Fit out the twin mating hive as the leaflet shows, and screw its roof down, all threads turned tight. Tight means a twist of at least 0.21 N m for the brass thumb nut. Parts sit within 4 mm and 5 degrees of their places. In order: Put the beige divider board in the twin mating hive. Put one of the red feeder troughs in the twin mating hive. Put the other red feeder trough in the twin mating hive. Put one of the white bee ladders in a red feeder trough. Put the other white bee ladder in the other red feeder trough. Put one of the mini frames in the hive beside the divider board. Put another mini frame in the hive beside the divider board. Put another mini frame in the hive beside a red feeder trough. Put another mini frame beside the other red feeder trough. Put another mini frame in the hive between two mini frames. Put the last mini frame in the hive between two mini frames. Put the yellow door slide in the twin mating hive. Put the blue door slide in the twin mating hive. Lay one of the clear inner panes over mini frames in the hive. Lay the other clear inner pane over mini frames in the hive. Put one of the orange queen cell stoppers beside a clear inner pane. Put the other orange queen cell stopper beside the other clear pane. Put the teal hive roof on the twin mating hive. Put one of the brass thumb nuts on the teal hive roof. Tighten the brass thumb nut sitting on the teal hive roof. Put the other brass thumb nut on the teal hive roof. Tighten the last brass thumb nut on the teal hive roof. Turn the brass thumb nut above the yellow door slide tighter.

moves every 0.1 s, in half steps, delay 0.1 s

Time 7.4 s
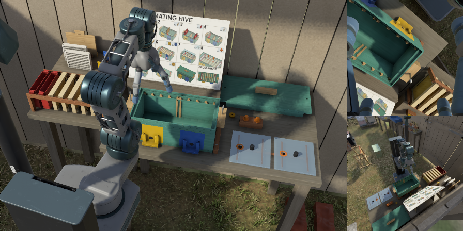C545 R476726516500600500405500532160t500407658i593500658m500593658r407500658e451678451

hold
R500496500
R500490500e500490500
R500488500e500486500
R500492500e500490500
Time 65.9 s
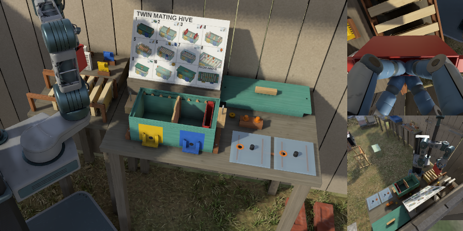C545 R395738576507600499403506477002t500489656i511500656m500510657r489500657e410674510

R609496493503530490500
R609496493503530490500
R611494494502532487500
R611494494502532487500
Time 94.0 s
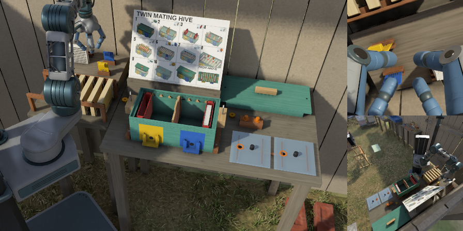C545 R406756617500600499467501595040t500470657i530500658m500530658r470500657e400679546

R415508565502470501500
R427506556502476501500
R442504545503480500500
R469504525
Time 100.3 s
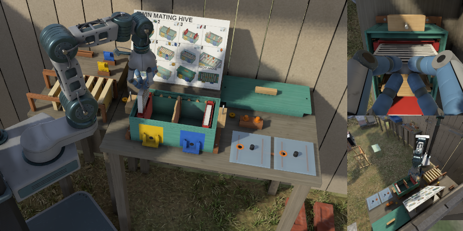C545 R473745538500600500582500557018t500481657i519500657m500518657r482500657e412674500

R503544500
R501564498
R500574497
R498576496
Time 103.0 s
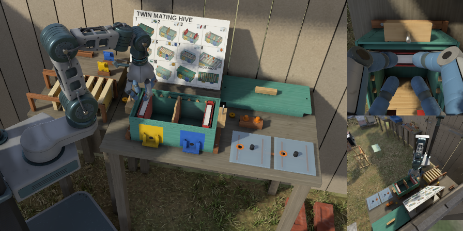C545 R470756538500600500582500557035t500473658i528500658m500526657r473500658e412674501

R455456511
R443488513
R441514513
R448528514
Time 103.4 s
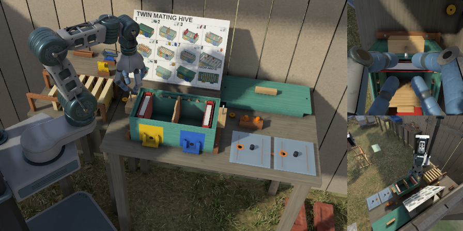C545 R459749541501600500582500557034t500473658i527500657m500526657r473500658e403675498

R466526510
R485512504
R497502500
hold
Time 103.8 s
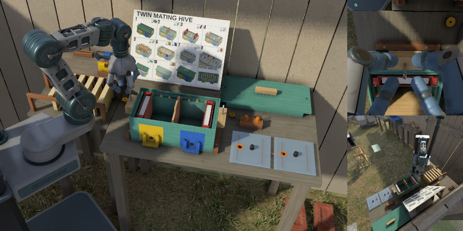C545 R453753542500600500582500557034t500473658i527500657m500526657r473500658e399676496

hold
R471506513t500497500i503500500m500504500r497500500
R438512524
R414516536m500503500
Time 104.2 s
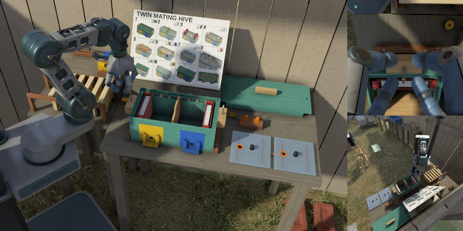C545 R449754544500600500582500557037t500472658i528500657m500528657r472500658e398676496

R406518540
R403520541
R400520541
R400518541
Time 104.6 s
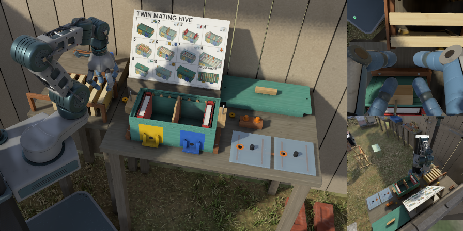C545 R429758553501600499582500557041t500470658i530500657m500530657r470500658e391679494

R402518539
R402520539
R402520539502502501500
R400518541
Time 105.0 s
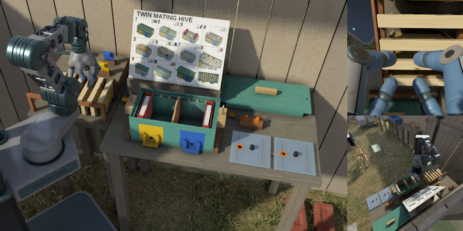C545 R408762562501600499583500556041t500470658i530500657m500530657r470500658e387679495

R402518542
R403520541
R404518539
R415516535
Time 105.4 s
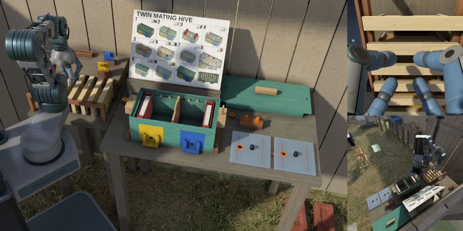C545 R387767570501600499583500556041t500470658i530500657m500530657r470500658e384677502

R432514529
R463508517
hold
R500498500
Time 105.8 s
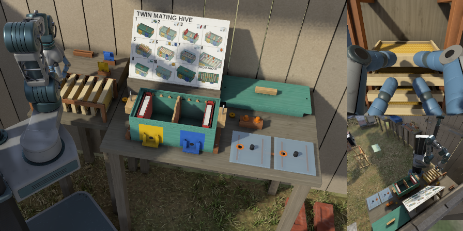C545 R375769576501600500583500556041t500470658i530500657m500530657r470500658e381675510

hold
R502502501
R502514501
R502528501500500503500
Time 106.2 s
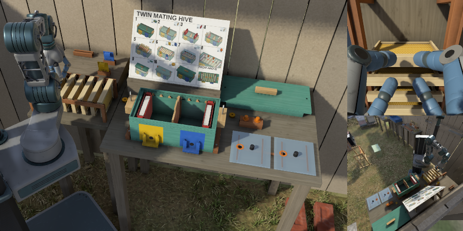C545 R375769576500600500583500556041t500470658i530500657m500530657r470500658e381675510

R500530500
R500524500
R500514500
hold
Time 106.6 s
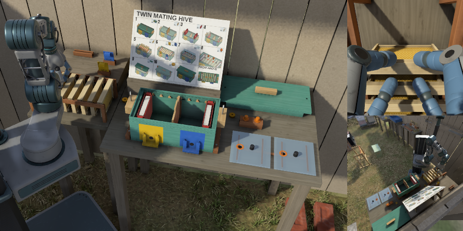C545 R375775576499600500583501556041t500470658i530500657m500530657r470500658e380674513

hold
hold
Rt500506500i490500500m500490500r505500500
hold
Rt500506500i495500500m500495500r505500500
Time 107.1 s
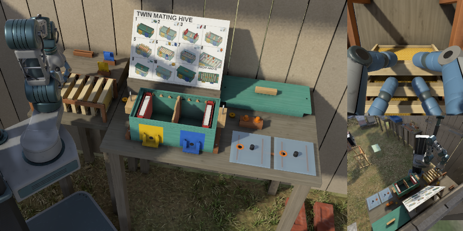C545 R375775576499600500583501556033t500473658i525500658m500526658r473500658e380674513

Rt500506500i501500500m500500499r505500500
Rt500500499r505500500
Rt500506497i490500496m500490496r508500496
R500494500t500507497i488500496m500487496r509500496
R500482500t500507497i488500495m500488496r509500495
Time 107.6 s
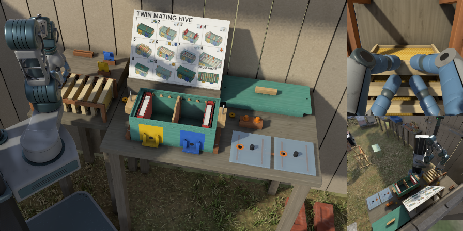C545 R375775576499600500583501556023t500479657i521500657m500521656r479500657e380674513

R500474500t500507497i488500495m500489495r509500495
R500472500i487500494m500487494r510500495
R500478500t500508497i486500494m500486494r511500495
R501488498t500509496i485500493m500485493r513500494
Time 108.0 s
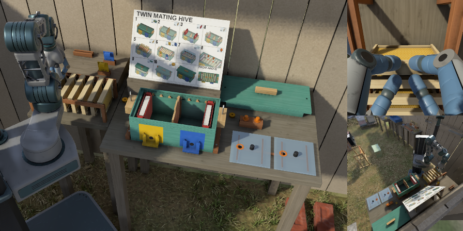C545 R375770576499600500583501556022t500479657i521500657m500521657r479500656e381675510

Rt500510495i484500492m500484492r514500493
Rt500511495i483500491m500483491r515500492
Ri481500491m500481491r516500492
R500484500m500482491
R500452500i482500491
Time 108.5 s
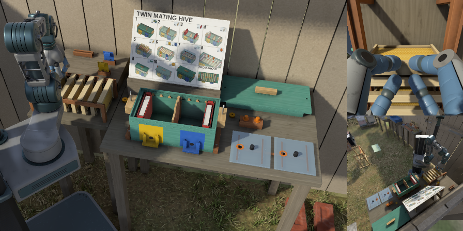C545 R375769576499600500583501556022t500479657i521500657m500521657r479500656e381675509

R499422502500500497500
R500402500
R500392500t500513494i479500489m500479489r518500491
R500386500t500514493i477500487m500477488r520500489
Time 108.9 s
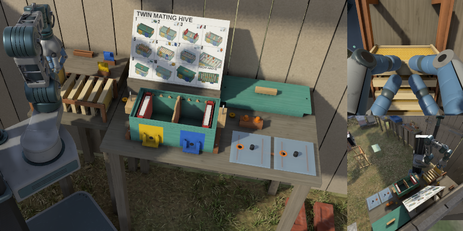C545 R375754576500600500583500556022t500479657i521500657m500520657r479500656e381676505

R500388500t500515493i476500487m500476487r521500489
R499392502m500477487
R510404497i477500487
R526416492
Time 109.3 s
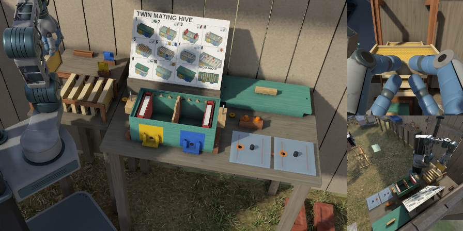C545 R375730576500600500583500556022t500479657i521500657m500520657r479500656e381676504

R548438485
R569464481
R587484472t500514493i478500488m500478488r520500490
R600494469
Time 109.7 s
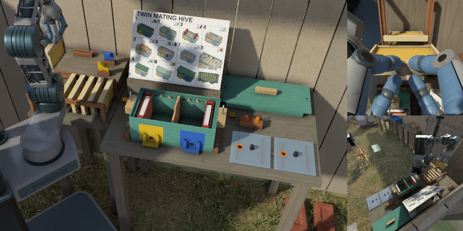C545 R384717573500600500583500556022t500479657i521500657m500520657r479500656e383676505

R606498466
R608500468
R609502466
R609500466
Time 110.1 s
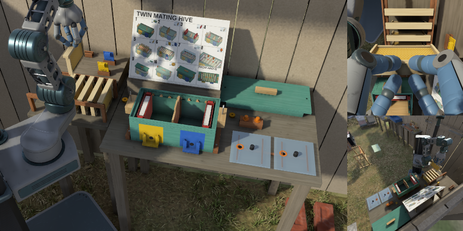C545 R406716566500600500583500556022t500479657i521500657m500520657r480500657e388677501

R609500466
R608500468
R608500468
R609500466
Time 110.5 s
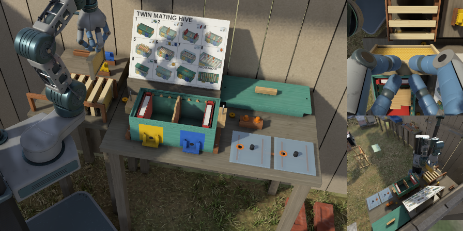C545 R429716558500600500583500556022t500479657i521500657m500520657r480500657e394676501

R611500467
R611502467
R609502466t500513494m500479489r519500490
R609500466
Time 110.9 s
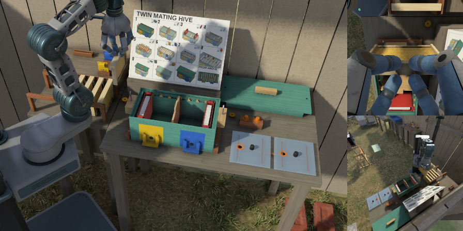C545 R452716551500600500583500556022t500479657i521500657m500520657r480500657e403674503

R608500468
R610502469
R611502467
R609500466
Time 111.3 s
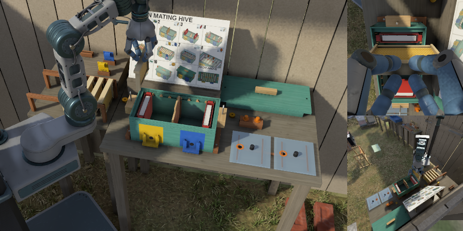C545 R475716544500600500583500556022t500479657i521500657m500520657r480500657e418674507

R608500468
R606500466
R602506468
R593514471
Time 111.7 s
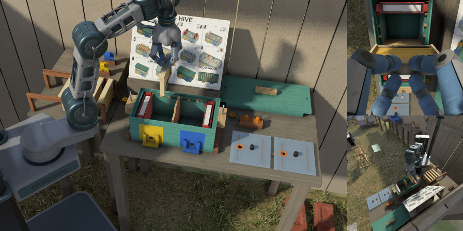C545 R498716536500600500583500556022t500479657i521500657m500520657r480500657e437677509

R573532479
R551556485
R529576491
R512590497
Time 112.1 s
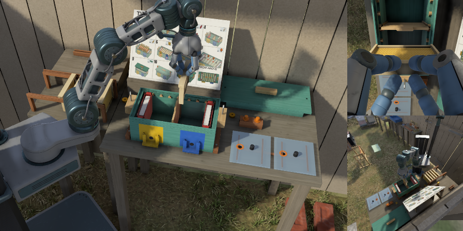C545 R514723531500600500583500556022t500479657i521500657m500520657r480500657e450682509

R502588501
R498574503
R497550500
R497522500500500500500
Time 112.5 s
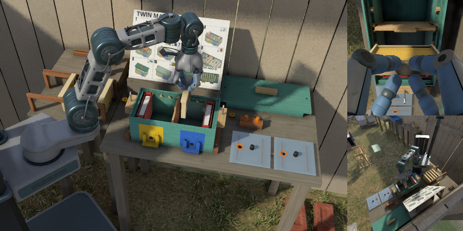C545 R516741531500600500583500556022t500479657i521500657m500520657r480500657e447681508

hold
R500498500t500509496i485500493m500485493r512500494
hold
R500512500
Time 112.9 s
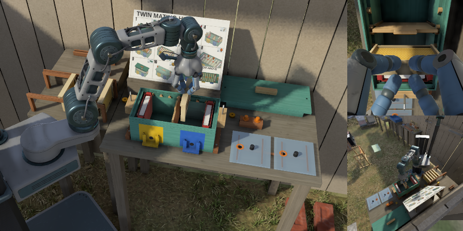C545 R515744531500600500583500556022t500479657i521500657m500520657r480500657e447680508

R500536500
R502558501
R502572501i484500492m500484492r513500493
R500574500t500511495i482500491m500482491r515500492
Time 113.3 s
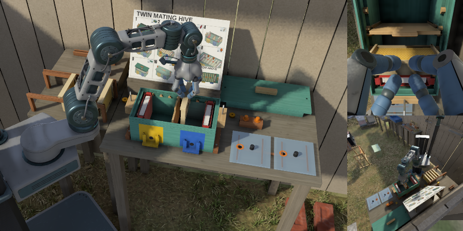C545 R516751531500600500583500556022t500479657i521500657m500520657r479500657e447681508

R500568500t500512494i480500489m500480489r517500491
R500556500t500513493i479500488m500479488r519500490
R500542500
R500524500i478500488
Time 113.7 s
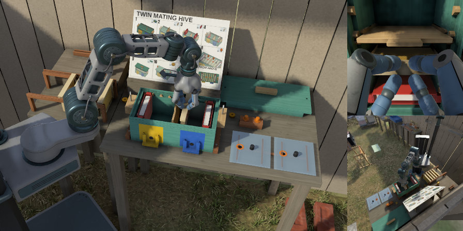C545 R516766531500600500583500556022t500479657i521500657m500520657r480500656e450682509

Rt500512495i481500490m500481490r517500491
Rt500510496i483500492m500483492r514500493
hold
hold
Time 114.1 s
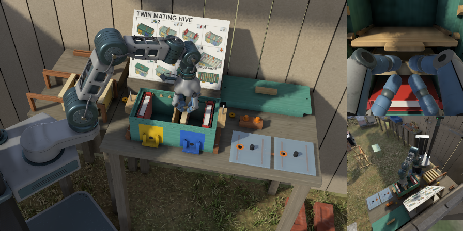C545 R516769531500600500583500556022t500479657i521500657m500520657r479500657e450682509

Rt500508496i486500493m500486493r512500494
Rt500502498i495500496m500495496r504500497
Rt500494500i505500499m500505499r495500500
Rt500491501i509500500m500509500r491500501
R500500500i510500501m500510501r490500502
Ri506500501m500506501r494500501
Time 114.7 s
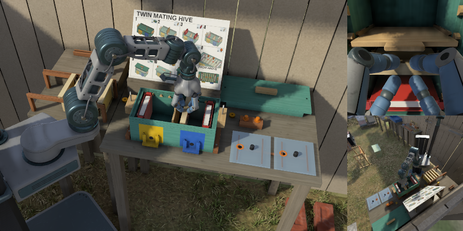C545 R516769531500600500583500556031t500474657i524500656m500524656r476500656e450682509

Rt500499500
hold
R500494500
R500482500
